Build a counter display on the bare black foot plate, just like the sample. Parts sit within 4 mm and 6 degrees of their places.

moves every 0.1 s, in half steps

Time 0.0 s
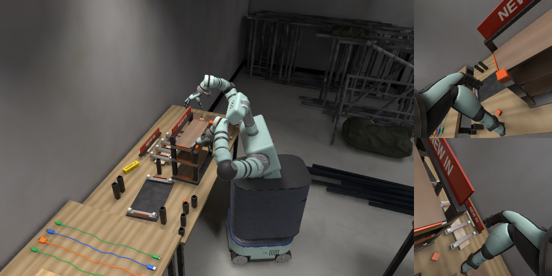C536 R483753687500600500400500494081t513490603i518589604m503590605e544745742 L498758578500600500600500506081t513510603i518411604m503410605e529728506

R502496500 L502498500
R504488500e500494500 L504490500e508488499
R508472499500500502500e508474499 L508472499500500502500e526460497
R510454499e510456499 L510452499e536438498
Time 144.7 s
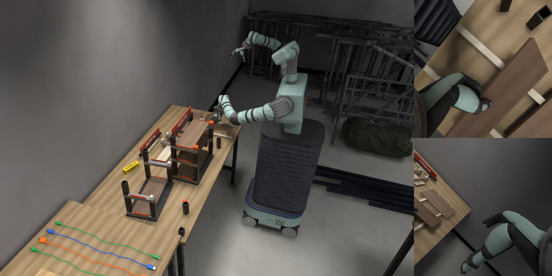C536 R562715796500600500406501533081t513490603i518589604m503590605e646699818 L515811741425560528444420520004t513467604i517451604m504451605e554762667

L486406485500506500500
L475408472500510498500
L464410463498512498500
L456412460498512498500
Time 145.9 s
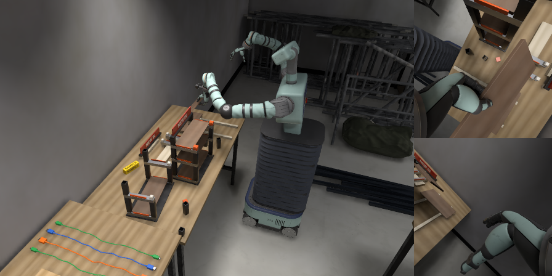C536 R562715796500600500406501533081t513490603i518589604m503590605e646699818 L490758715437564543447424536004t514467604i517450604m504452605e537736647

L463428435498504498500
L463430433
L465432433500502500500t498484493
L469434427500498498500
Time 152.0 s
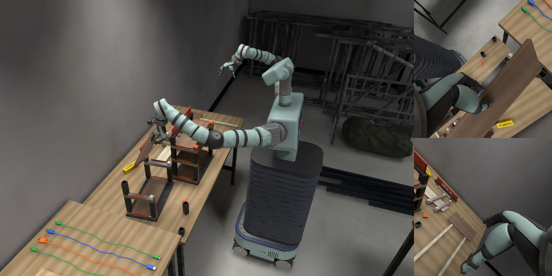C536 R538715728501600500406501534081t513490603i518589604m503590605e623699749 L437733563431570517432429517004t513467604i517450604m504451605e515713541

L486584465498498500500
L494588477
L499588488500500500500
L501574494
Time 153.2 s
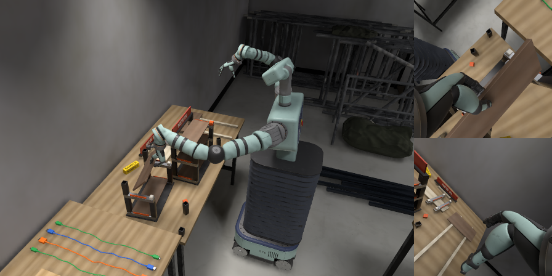C536 R538715728501600500406501534081t513490603i518589604m503590605e623699749 L434763557431570516432429516004t513467604i517450604m504451605e517729536

L496508502500502500500
L488522503498504500500
L484528504498504500500
L484528506498504502500
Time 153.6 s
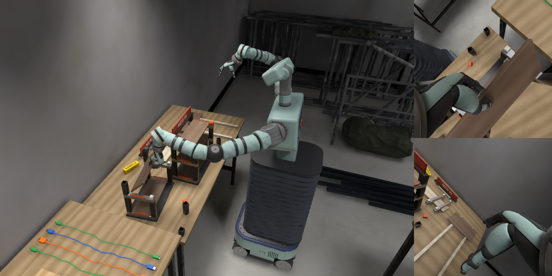C536 R538715728501600500406501534081t513490603i518589604m503590605e623699749 L431768558432571517432429519004t513467604i517450604m504451605e515731540

L492522503i501507497m500509496
L498516500
L502510500
L504506500500500500500t499484493i500505498
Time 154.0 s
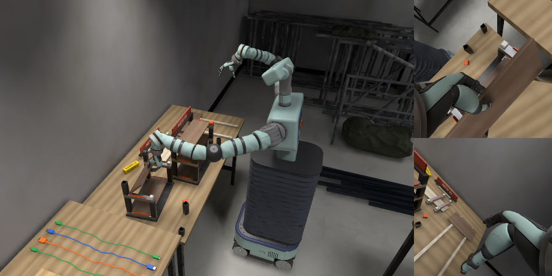C536 R538715728501600500406501534081t513490603i518589604m503590605e623699749 L429773558431570517432429520004t512467604i518451604m503451605e515733543

L504502500
hold
L504498500
hold
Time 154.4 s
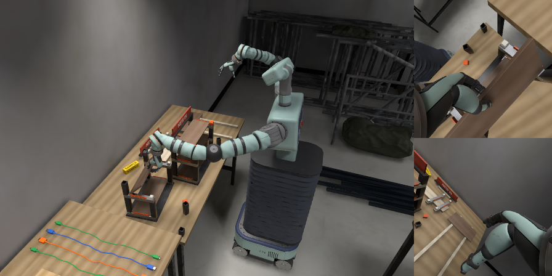C536 R538715728501600500406501534081t513490603i518589604m503590605e623699749 L429774559431571517432429520004t512467604i518450604m503451605e515733543

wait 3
Lt500488495i500504499m500507497
L504496502t500496499i500501500m500502499
Lt500501500i500499500m500499500
Lt500501500i500499500
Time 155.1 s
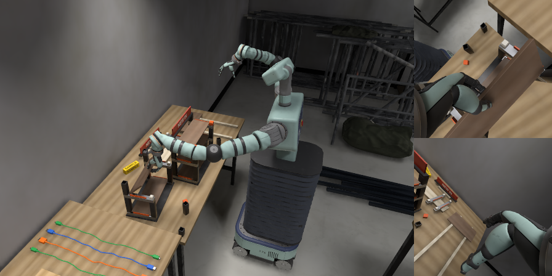C536 R539715728501600500406501534081t513490603i518589604m503590605e623699749 L429774559431571517432429520006t512469604i518449604m503450605e515733543

Lt500502500i500498500m500498500
Lt500502500i500498500m500498500
Lt500507500i500494500m500494500
Lt500511500i500490500m501490499
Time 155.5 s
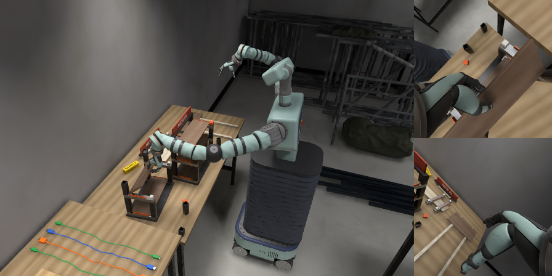C536 R539715728501600500406501534081t513490603i518589604m503590605e623699749 L429774559431571517432429520011t512471604i519447604m503448606e515733543

Li499490501m501490499
Li499491501m501493499
Li499494500m501496499
L504498498i500499500m500499500
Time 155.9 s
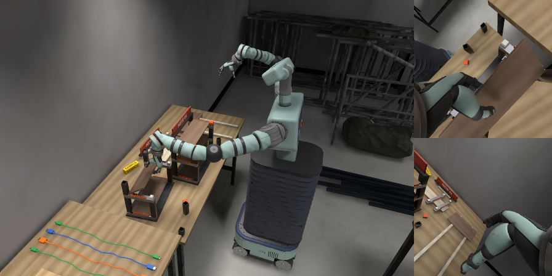C536 R539715728501600500406501534081t513490603i518589604m503590605e623699749 L429774559431571517432429520034t512481604i518434605m504435605e515733543

L504500498i500502500m500501500
L510504497502496500500i500504500m500503500
L518510498504494500500m500504500
L520518496m500504500
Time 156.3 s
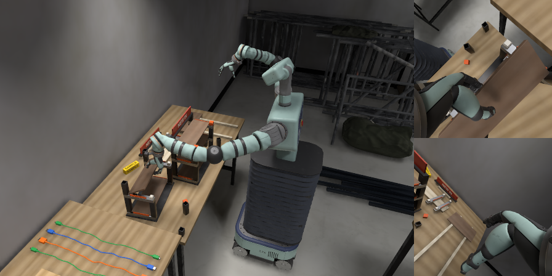C536 R539715728501600500406501534081t513490603i518589604m503590605e623699749 L430775558431570516432429518033t512481604i518436605m504436605e516735540

L518524496m500504500
L514526497500498500500
L512524497i500501500m500503500
L508520499i500502500
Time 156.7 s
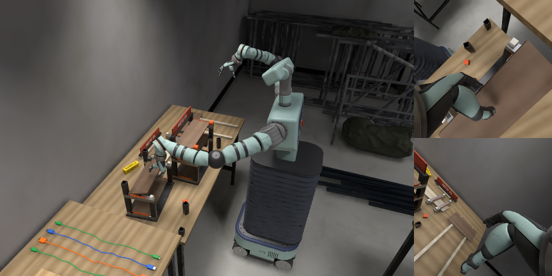C536 R539715728501600500406501534081t513490603i518589604m503590605e623699749 L434782558431570516432429516031t512481604i518437605m504439605e518738537

L508520499i500503500m499503500
L506518499
L506518497
L506520497m500499500
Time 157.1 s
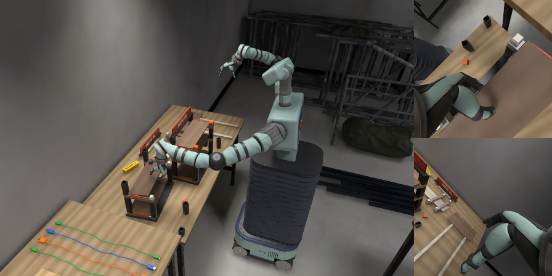C536 R539715728501600500406501534081t513490603i518589604m503590605e623699749 L434787557431570516431429516028t512481604i518439605m503442605e519741537

L504518500
L504510500
L508502499i500502500
L524498496i500501500
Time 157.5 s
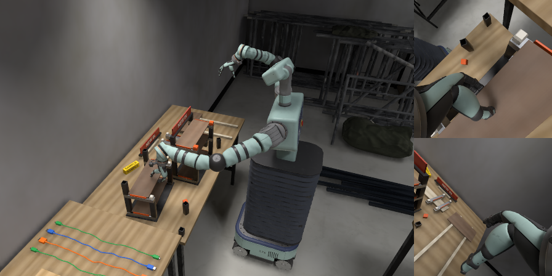C536 R538715728501600500406501534081t513490603i518589604m503590605e623699749 L435790557431570516432429516028t512481604i518440605m503440605e519743536

L537496490i500499500
L531496491i500499500
L518496496
L508496499
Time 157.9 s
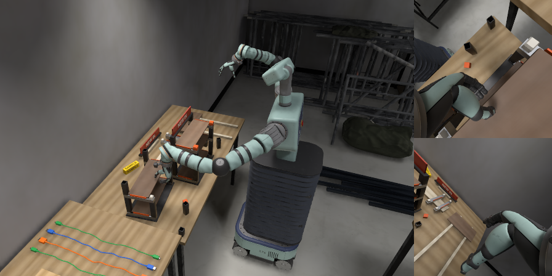C536 R539715727500600500406500534081t513490603i518589604m503590605e623699749 L441790556431570516432429516029t512481604i518440605m503440605e523743529

hold
hold
L504496500
hold
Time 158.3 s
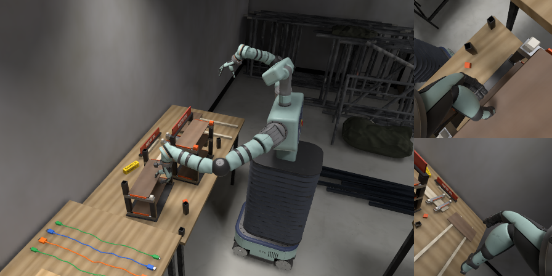C536 R538715728501600500406501534081t513490603i518589604m503590605e623699749 L441790556431570516431429516029t512481604i518440605m503440605e523743529

hold
hold
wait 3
L502496498
hold
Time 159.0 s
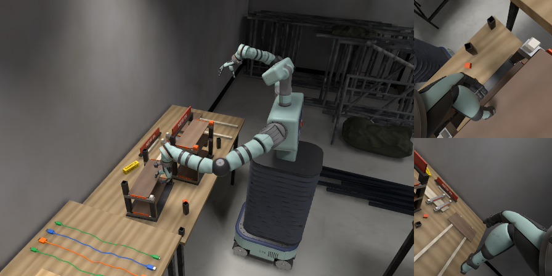C536 R539715728501600500406501534081t513490603i518589604m503590605e623699749 L441790556431570516431429516029t512481604i518440605m503440605e523743529

hold
hold
L502474500t500506500i500494500m500494500
L504450500500498500500t500508500i500493500m500492500
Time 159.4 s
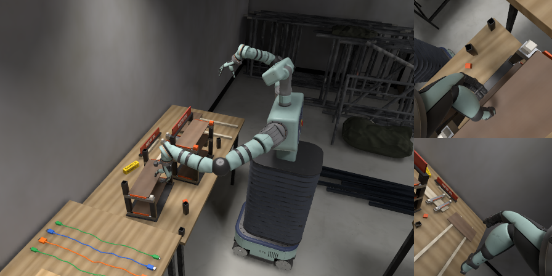C536 R538715728501600500406501534081t513490603i518589604m503590605e623699749 L441787556431570515431429516034t512484604i518437605m503437605e523742529

L508448499500488496500i500494500
L514458495499476492500
L521480492499460488500
L527500489500448484500
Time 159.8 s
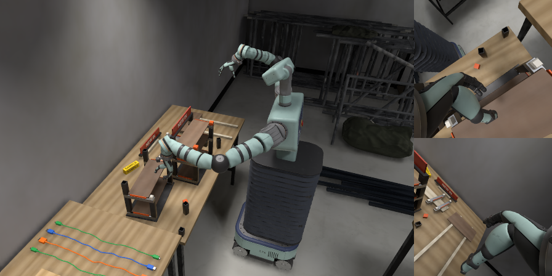C536 R539715728500600500406501534081t513490603i518589604m503590605e623699749 L444780554434575499425434500044t512489604i518433605m503432605e522737529

L529510487502442482500
L529516485504438481500
L529518485506438483500
L529516485508438483500
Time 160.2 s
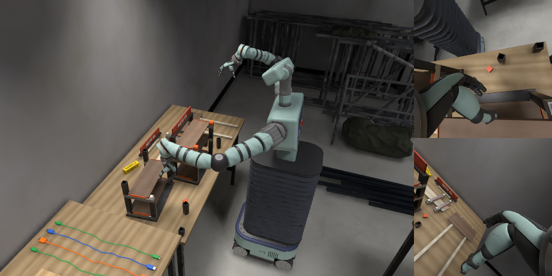C536 R538715728501600500406501534081t513490603i518589604m503590605e623699749 L450784551448583478424444467044t512489604i518433605m503432605e521736529

L528516483510438483500
L528518481511440485500
L528518481513440489500
L530518481515438488500
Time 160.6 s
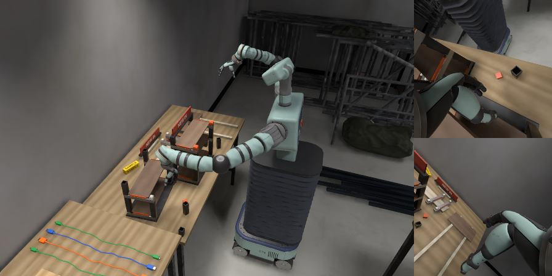C536 R538715728501600500406501534081t513490603i518589604m503590605e623699749 L457790546475590466447457427044t512489604i518433605m503432605e523737527

L530516481517438490500
L528516481517440492500
L528518479518440494500
L530518479518440498500
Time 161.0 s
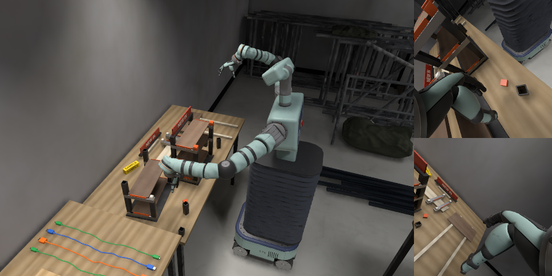C536 R539715728500600500406501534081t513490603i518589604m503590605e623699749 L464794542495596471485470406044t512489604i518433605m503432605e529738518

L530518479520440500500
L532518479520440500500
L532518479518440502500e553486448
L532518479519440506500
